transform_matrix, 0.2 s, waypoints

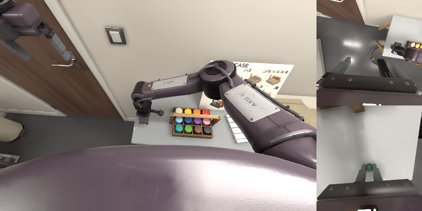R 396 72 16, 0 0 -100, -99 13 0, 19. L 421 334 472, 0 0 -100, 0 -100 0, 110. Base. Head 0 62. Camera 120 3 728, 47 0 -88, 0 -100 0
right matrix: -0.130 -0.992 0.003 0.396 -0.992 0.130 -0.002 0.072 0.002 -0.004 -1.000 0.016; gripper: 0.019
left matrix: 1.000 0.000 -0.002 0.421 0.000 -1.000 -0.002 0.334 -0.002 0.002 -1.000 0.472; gripper: 0.110
base: 0.000 0.000 0.000
head: 0.000 1.082

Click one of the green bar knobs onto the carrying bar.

right matrix: -0.129 -0.992 0.004 0.396 -0.992 0.129 -0.002 0.069 0.002 -0.004 -1.000 0.038; gripper: 0.000
left matrix: 1.000 0.000 -0.002 0.421 0.000 -1.000 0.000 0.334 -0.002 0.000 -1.000 0.472
head: 0.002 1.081
